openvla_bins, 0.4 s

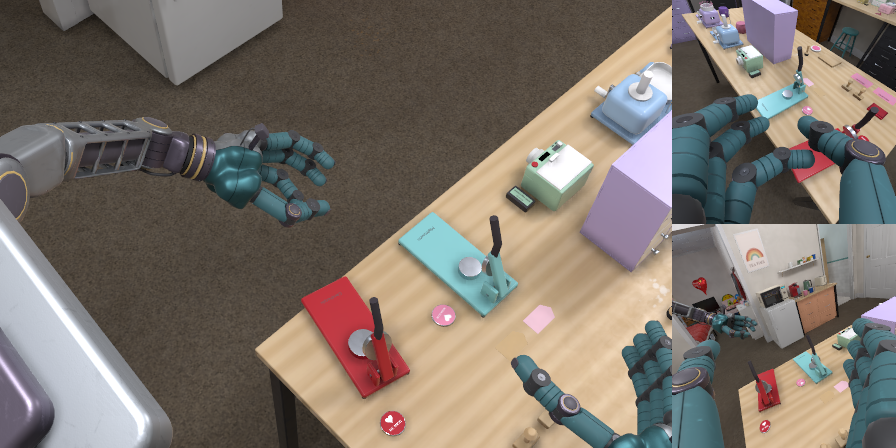R 395 211 1322, -33 -75 57, 91 -9 41, 202, tips 0 -119 232, 37 116 235, 0 116 235, -37 116 235. L -41 -64 1685, 86 23 46, 11 79 -61, 44, tips 0 37 232, 37 -52 235, 0 -36 234, -37 33 197. Camera 1701, 1 -54 -84

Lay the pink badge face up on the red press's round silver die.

128 128 128 128 128 128 255 128 128 128 128 128 128 128 128 128 128 128 128 190 157 155 131 115 154 56 128 128 128 128 128 128 128 128 128 128 129 123
